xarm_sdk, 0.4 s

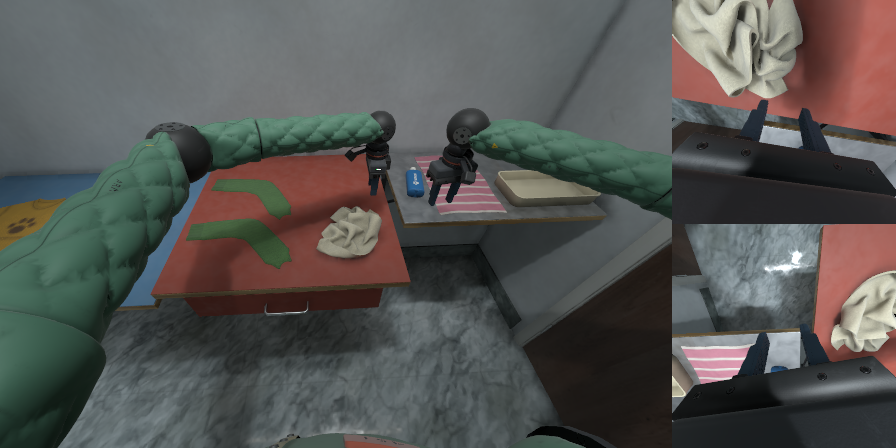R 694 -338 327, 0 0 -100, -18 98 0, 44. L 839 -170 268, 0 0 -100, 100 -3 0, 44. Base. Head -3 45. Camera 147 -10 804, 70 -4 -72, -5 -100 0
right.set_servo_cartesian([694.4, -337.9, 326.7, 179.8, -0.2, -169.9])
right.set_gripper_position(338)
left.set_servo_cartesian([839.0, -169.8, 267.8, 179.8, 0.0, 88.5])
left.set_gripper_position(340)
base.move(0.0, 0.0, 0.0)
head.move(-3.1, 45.1)

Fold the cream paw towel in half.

right.set_servo_cartesian([694.3, -337.8, 326.9, 179.8, -0.2, -169.9])
left.set_servo_cartesian([838.4, -169.9, 254.4, 179.9, 0.0, 88.6])
base.move(0.1, -0.1, 0.0)
